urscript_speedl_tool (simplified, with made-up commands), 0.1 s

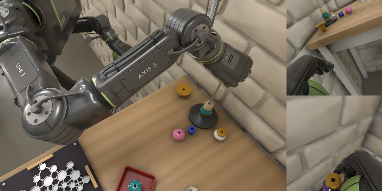R 226 396 352, 22 87 43, 88 1 -47, 21, tips 15 22 125, 15 72 125, 7 44 65, -10 42 57, -22 41 52. L -79 690 618, 13 95 -30, -82 27 50, 96, tips 15 12 123, 21 -106 124, 4 -106 125, -13 -107 122, -28 -104 102. Base. Camera 1553, 1 83 56, 100 -1 0

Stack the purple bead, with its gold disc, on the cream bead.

right: speedl(in_tool([0.000, 0.000, 0.000, 0.00, 0.00, 0.00]), a=5)
right: rq_move(238)
right: set_thumb([0.000, 0.000, 0.000])
right: set_index([0.000, 0.000, 0.000])
right: set_middle([0.000, 0.000, 0.000])
right: set_ring([0.000, 0.000, 0.000])
right: set_little([0.000, 0.000, 0.000])
left: speedl(in_tool([0.000, 0.000, 0.000, 0.00, 0.00, 0.00]), a=5)
left: rq_move(0)
left: set_thumb([0.000, 0.000, 0.000])
left: set_index([0.000, 0.000, 0.000])
left: set_middle([0.000, 0.000, 0.000])
left: set_ring([0.000, 0.000, 0.000])
left: set_little([0.000, 0.000, 0.000])
set_base([0.000, 0.000, 0.00])
